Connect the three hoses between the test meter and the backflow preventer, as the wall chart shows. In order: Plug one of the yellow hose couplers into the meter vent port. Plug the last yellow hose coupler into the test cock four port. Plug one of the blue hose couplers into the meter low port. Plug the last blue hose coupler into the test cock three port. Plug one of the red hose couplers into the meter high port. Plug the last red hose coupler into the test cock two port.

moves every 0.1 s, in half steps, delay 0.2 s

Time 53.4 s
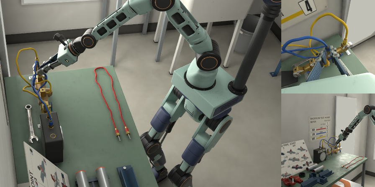C546 R437825588427569499497499600015e550718592

R503572503
R490510501500500497500
hold
hold
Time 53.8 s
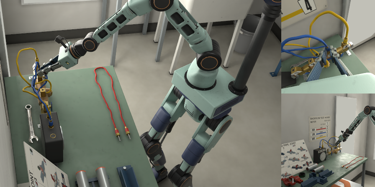C546 R437825588426567499497498600014e550718593

hold
hold
hold
R492510500
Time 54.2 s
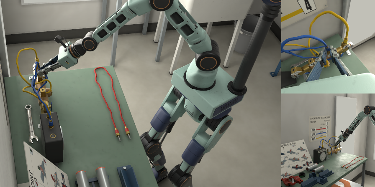C546 R437825588426568499497498600014e550718593

R494508500
hold
R497506500500500500500
R497504500
R497502500
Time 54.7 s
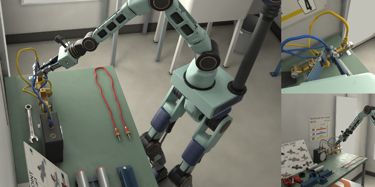C546 R437825588426567499497498600014e550718593

hold
R499500501499500493500
R500496500499500487500
R500494500501500489500
hold
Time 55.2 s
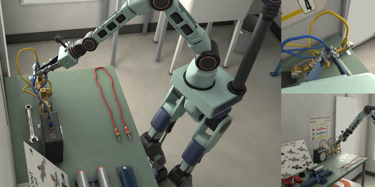C546 R437825588428570498497499600014e551717591

hold
R501524501
R503552503
R501576504
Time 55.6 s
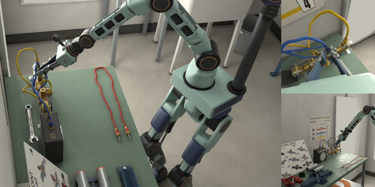C546 R437825588430572499497499600014e550718590

R500596503
R500598503
hold
R486516499500500497500
